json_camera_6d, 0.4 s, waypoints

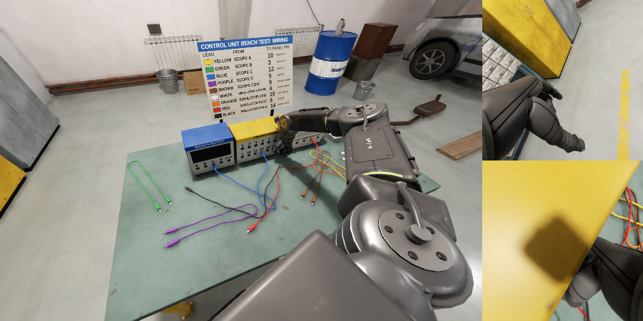R 169 -30 820, -57 65 51, 78 23 58, 0, tips 14 30 90, 16 47 91, 5 38 53, -8 36 47, -18 35 43. L -589 357 233, 2 66 75, 91 30 -29, 49, tips 13 3 105, 13 -81 105, 5 -37 62, -8 -33 56, -18 -33 50. Base. Head -35 46. Camera 604, 0 -69 -72
{"right": {"position": [0.169, -0.030, 0.820], "rotation": [-0.261, -0.727, 0.635, 0.780, 0.228, 0.583], "gripper": 0.000, "thumb": [0.014, 0.030, 0.090], "index": [0.016, 0.047, 0.091], "middle": [0.005, 0.038, 0.053], "ring": [-0.008, 0.036, 0.047], "little": [-0.018, 0.035, 0.043]}, "left": {"position": [-0.589, 0.357, 0.233], "rotation": [0.416, -0.692, 0.590, 0.909, 0.302, -0.287], "gripper": 0.049, "thumb": [0.013, 0.003, 0.105], "index": [0.013, -0.081, 0.105], "middle": [0.005, -0.037, 0.062], "ring": [-0.008, -0.033, 0.056], "little": [-0.018, -0.033, 0.050]}, "base": [0.000, 0.000, 0.000], "head": [-0.612, 0.802]}

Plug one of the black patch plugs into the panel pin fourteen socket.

{"right": {"position": [0.164, -0.037, 0.827], "rotation": [-0.261, -0.729, 0.633, 0.781, 0.227, 0.583], "gripper": 0.000, "thumb": [0.017, 0.050, 0.077], "index": [0.020, 0.026, 0.075], "middle": [0.005, 0.037, 0.053], "ring": [-0.008, 0.035, 0.047], "little": [-0.018, 0.035, 0.043]}, "left": {"position": [-0.589, 0.357, 0.233], "rotation": [0.416, -0.692, 0.589, 0.909, 0.301, -0.287], "gripper": 0.049, "thumb": [0.013, 0.003, 0.105], "index": [0.013, -0.081, 0.105], "middle": [0.004, -0.036, 0.063], "ring": [-0.008, -0.033, 0.056], "little": [-0.017, -0.033, 0.050]}, "base": [0.000, 0.000, 0.000], "head": [-0.611, 0.802]}
